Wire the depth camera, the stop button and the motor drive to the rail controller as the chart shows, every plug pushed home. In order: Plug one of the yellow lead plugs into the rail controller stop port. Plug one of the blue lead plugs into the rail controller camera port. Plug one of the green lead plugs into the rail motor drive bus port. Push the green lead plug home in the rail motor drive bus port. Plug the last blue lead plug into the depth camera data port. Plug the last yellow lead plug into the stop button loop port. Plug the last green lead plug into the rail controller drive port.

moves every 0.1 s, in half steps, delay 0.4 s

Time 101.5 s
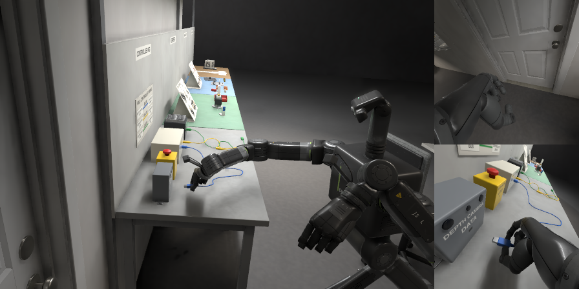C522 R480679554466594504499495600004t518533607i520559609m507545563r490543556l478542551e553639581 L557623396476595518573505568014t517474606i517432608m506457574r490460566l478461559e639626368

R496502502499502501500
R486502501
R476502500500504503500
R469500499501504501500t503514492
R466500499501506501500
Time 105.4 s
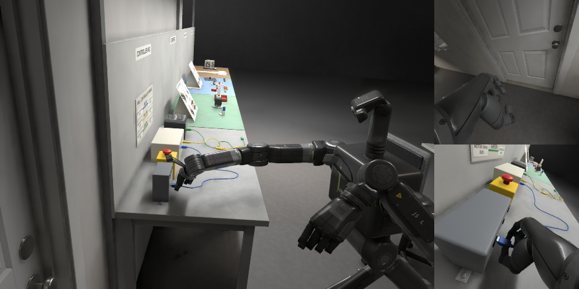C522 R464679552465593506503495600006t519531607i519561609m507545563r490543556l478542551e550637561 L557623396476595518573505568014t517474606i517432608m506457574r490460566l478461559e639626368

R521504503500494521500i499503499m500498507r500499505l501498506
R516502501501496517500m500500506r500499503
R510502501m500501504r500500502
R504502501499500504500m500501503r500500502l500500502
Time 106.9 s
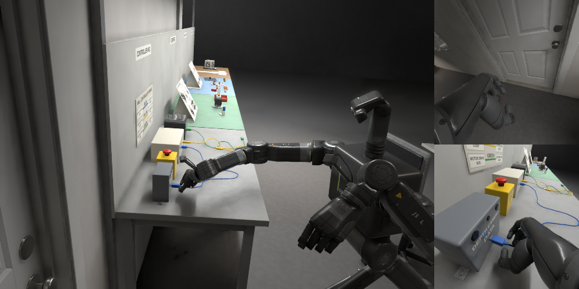C522 R468679552448585504500495600011t518528607i518565608m507543574r490540566l479539559e552640576 L557623396476595518573505568014t517474606i517432608m506457574r490460566l478461559e639626368

Rt499502499i500495500
Rt500503500i501495500
Rt500504500i501495500
Ri501495499
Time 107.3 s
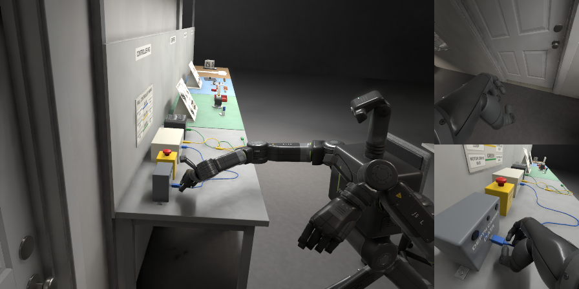C522 R468679552448585504500495600003t518533607i518559608m507543574r490540566l479539559e552640576 L557623396476595518573505568014t517474606i517432608m506457574r490460566l478461559e639626368

Rt500499499i500499499
Rt501504498i501495497m500500499r500500499l500500499
Rt501509495i502491494m500500497r500500497l500500497
Rt501512494i502488493l501500497
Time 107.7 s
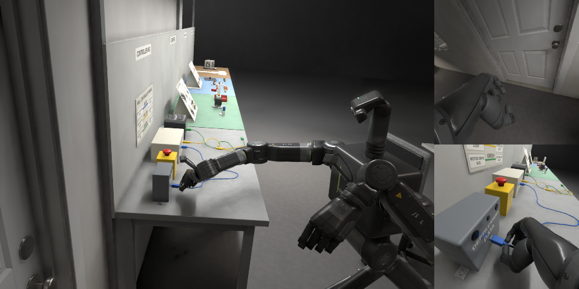C522 R468679552448585504500495600000t518535607i519554609m507543574r490540566l479539559e552640576 L557623396476595518573505568014t517474606i517432608m506457574r490460566l478461559e639626368

Rm500500497r500500497
R497500497500498500500m500500497r500500497l501501498
Rt501511494i501488492m500500497l500500498
R500500503m500500497r500500497l500500498
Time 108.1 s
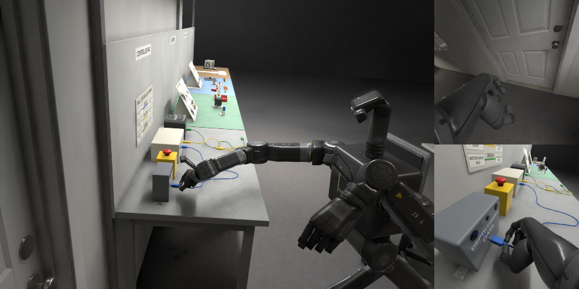C522 R468679553448585504500495600000t519536606i523554609m507544571r490540563l479539557e552640577 L557623396476595518573505568014t517474606i517432608m506457574r490460566l478461559e639626368

R497500506m500500497r500500497l500500498
R495500506
R492500506m500500497r500501498l500501498
R486500503
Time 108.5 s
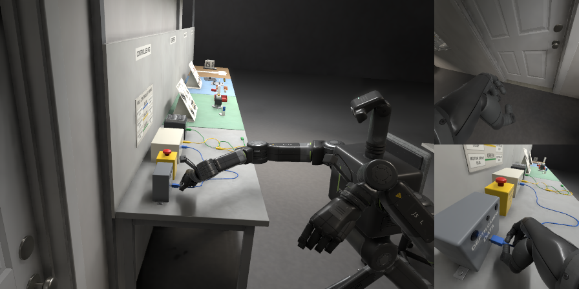C522 R468679552448585504500495600000t518537606i519553608m507544568r491540560l479540555e552640576 L557623396476595518573505568014t517474606i517432608m506457574r490460566l478461559e639626368

R479500502
R475500501m500501499r499501499l500501499
R477502501
R479500502
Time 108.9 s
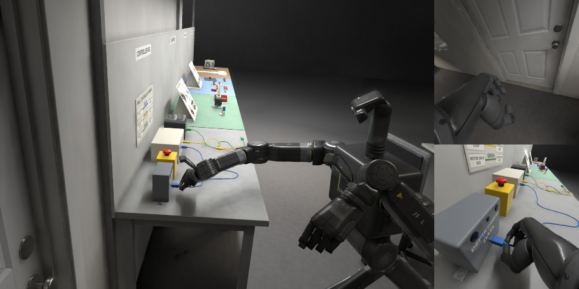C522 R467679553448585504500495600000t517537605i519553608m507544564r491540557l479540552e552640576 L557623396476595518573505568014t517474606i517432608m506457574r490460566l478461559e639626368

Rm500501499r500502499
R485500502
R494500503
R503500503
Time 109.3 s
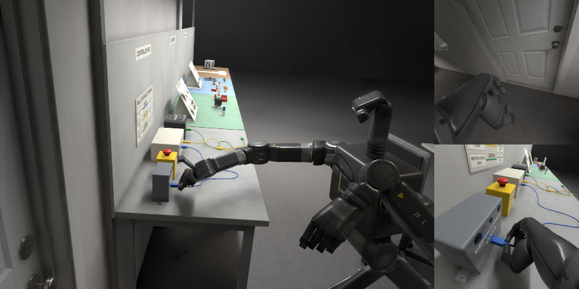C522 R466679553448586504500495600000t517537605i519553608m507545563r490541557l478541551e552640574 L558623396476595518573506568014t517474606i517432608m506457574r490460566l478461559e639626368

R506500503
R506500503
R504500501
R499500501
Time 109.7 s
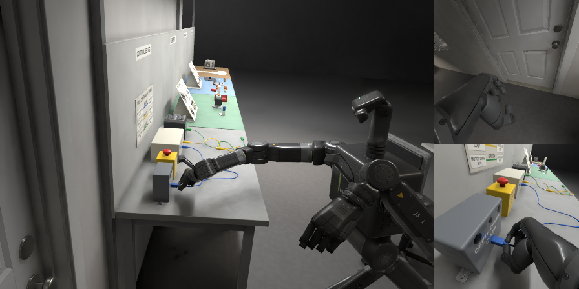C522 R466679553448585504499495600000t517537605i519553608m507545562r490543556l478542551e552640575 L557623396476595518573505568014t517474606i517432608m506457574r490460566l478461559e639626368

R492500500
R487500502
R485500502
R490500502
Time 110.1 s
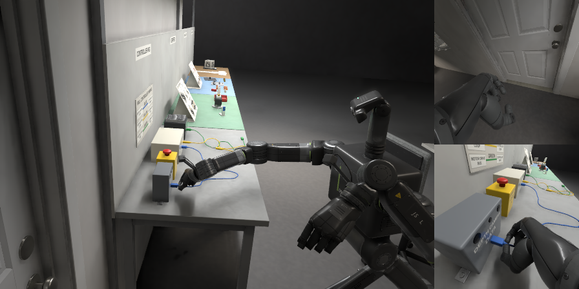C522 R466679553448585504500495600000t517537605i519553608m507545562r490543556l478542551e552640576 L557623396476595518573505568014t517474606i517432608m506457574r490460566l478461559e639626368

R497500503
R500502503
R501502501
hold
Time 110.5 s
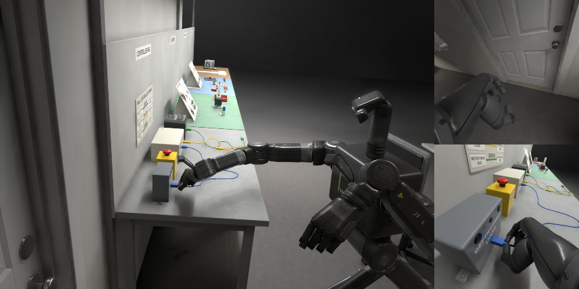C522 R466679553448585504500495600000t517537605i519553608m507545562r490543556l478542551e552641574 L558623396476595518573505568014t517474606i517432608m506457574r490460566l478461559e639626368

R500500503
hold
hold
Rt502509496i502490494m500499501r500500501
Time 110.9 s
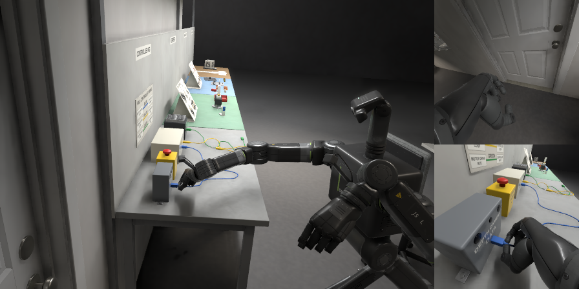C522 R466679553448585504499495600000t517537605i519553608m507545562r490543556l478542551e552641575 L557623396476595518573505568014t517474606i517432608m506457574r490460566l478461559e639626368

Rt501501500i500500497m500499505r500498503l500500503
Rt501493501i499511500m500498508r500499505l501498507
Rt500490502i498514500m500499509r500499505l500499505
Rt500490502i498513501r500499504
Rt500493500i499506500m499500504r500500502l500500502
Rt500498499r500500502
Rr500500502
R504498501t500501500r500500502
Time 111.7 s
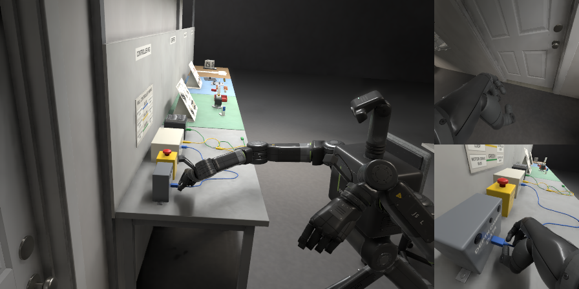C522 R466679553448585504499495600009t517529607i518564608m507543571r490541561l478540557e552641575 L557623396476595518573505568014t517474606i517432608m506457574r490460566l478461559e639626368

R506492500r500500502l500499501
R513482501e500484511
R526472502r500499501l501499501
R539462511
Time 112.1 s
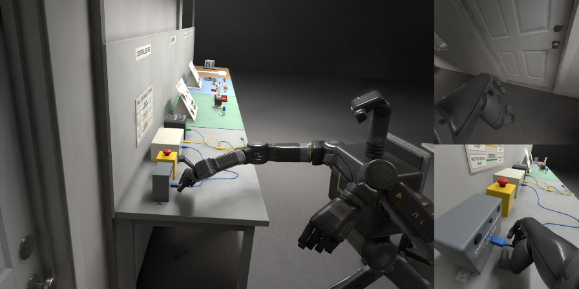C522 R466679553448585504499495600014t517526606i517568608m506543574r490541564l478540559e552641575 L557623396476595518573505568014t517474606i517432608m506457574r490460566l478461559e639626368

R549454520
R556454540499502499500
R559458557500504497500
R557464580e532484578
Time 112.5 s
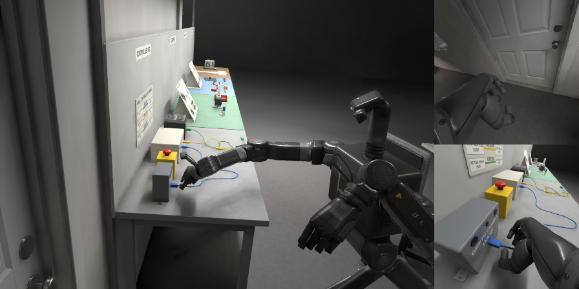C522 R470674553448585504499495600014t517526606i517568608m506543574r490540566l479539560e553638580 L557623396476595518573505568014t517474606i517432608m506457574r490460566l478461559e639627368

R551472598501504496500e541480586
R545478611500504494500
R540484616500506494500
R539486617498506496500
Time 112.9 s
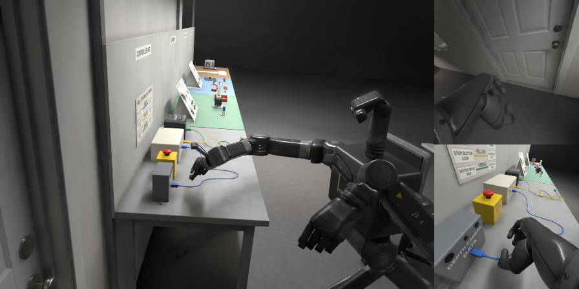C522 R481665563449586505501495600014t517526606i517568608m506543574r490540566l479539560e557635593 L557623396476595518573505568014t517474606i517432608m506457574r490460566l478461559e639626368

R541490619498506496500
R541494619500506494500e564488569
R541496619500506494500e567486564
R539498617500506494500e566486558
